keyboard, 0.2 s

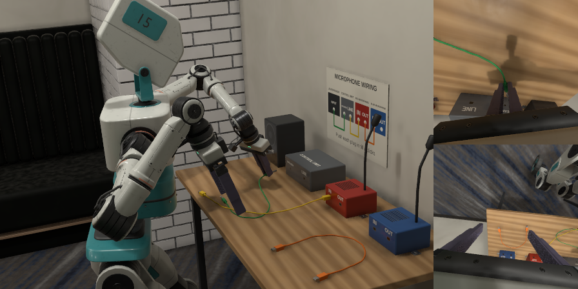R -5 557 1273, 33 94 10, -27 0 96, 128. L 140 773 1996, 33 90 27, -64 0 77, 12. Base. Camera 1609, -2 31 95, 100 7 0

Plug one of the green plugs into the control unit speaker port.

L> d3 f1 w15 e11 x12
